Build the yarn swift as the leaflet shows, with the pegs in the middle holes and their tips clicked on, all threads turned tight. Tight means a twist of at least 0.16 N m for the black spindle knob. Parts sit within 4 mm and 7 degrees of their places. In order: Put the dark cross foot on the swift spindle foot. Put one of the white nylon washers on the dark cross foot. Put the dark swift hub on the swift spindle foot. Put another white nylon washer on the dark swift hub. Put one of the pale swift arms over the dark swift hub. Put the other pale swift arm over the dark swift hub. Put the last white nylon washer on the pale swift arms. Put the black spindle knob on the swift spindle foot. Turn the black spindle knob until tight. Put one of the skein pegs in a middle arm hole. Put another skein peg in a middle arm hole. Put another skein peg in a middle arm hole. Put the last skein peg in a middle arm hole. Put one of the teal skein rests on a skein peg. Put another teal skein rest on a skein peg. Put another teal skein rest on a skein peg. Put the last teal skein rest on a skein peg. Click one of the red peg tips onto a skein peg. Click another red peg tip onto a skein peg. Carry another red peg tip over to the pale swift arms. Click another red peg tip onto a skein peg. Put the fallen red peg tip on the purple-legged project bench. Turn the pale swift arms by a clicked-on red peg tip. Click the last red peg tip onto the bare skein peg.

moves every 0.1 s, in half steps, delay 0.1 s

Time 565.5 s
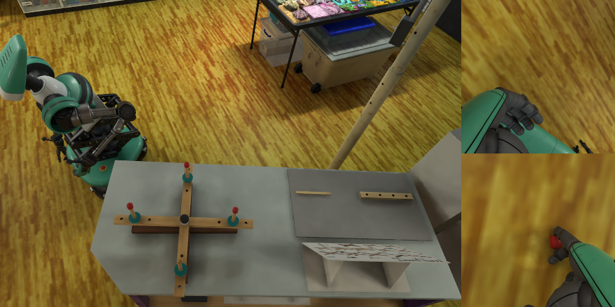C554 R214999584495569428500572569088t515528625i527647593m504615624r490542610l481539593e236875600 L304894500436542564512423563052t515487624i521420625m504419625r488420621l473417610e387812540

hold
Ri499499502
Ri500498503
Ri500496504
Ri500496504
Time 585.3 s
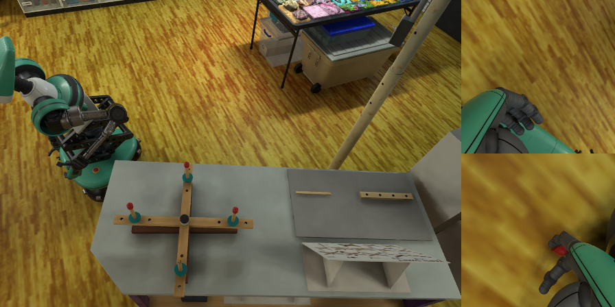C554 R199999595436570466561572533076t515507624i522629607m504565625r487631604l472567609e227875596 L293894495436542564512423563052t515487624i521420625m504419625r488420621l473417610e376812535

Re509500508
R500498500e520500514
R502496499e527500519
R502494499e530500516
R502494499e529500515
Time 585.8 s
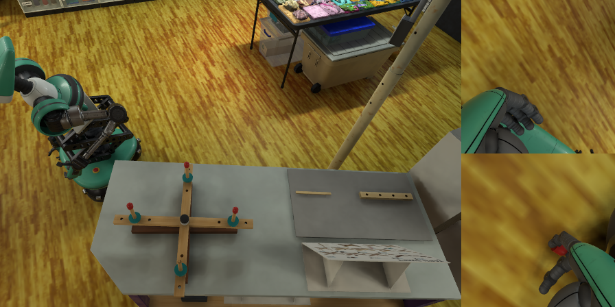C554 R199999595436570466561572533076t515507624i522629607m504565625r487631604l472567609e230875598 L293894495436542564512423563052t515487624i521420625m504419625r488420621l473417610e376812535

R500494500e528500513
R500494500
R500492500
R500492500
R501492502
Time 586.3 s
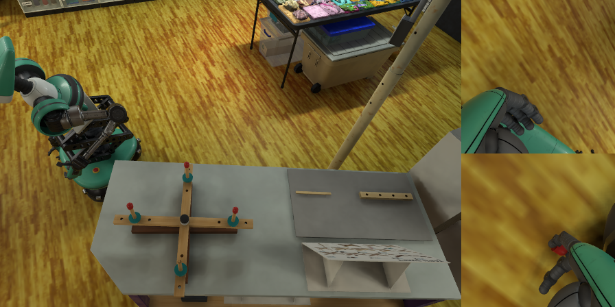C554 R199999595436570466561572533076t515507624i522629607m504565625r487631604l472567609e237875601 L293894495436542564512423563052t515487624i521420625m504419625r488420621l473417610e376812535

R500494500
hold
hold
hold
R490494495500494500500
R481486490500488500500
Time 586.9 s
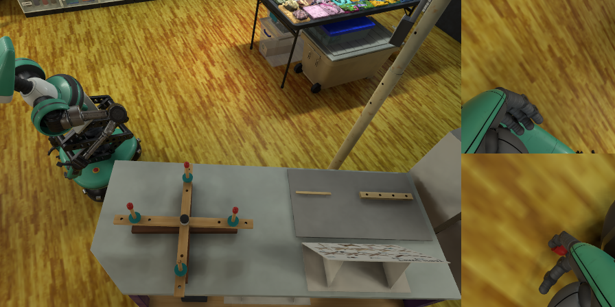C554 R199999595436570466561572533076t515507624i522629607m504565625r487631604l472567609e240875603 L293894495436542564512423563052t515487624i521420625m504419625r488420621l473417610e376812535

R475480487500482500500
R471476485500478500500
R467474484500474500500
R467474484500474500500
R470476484498476501500
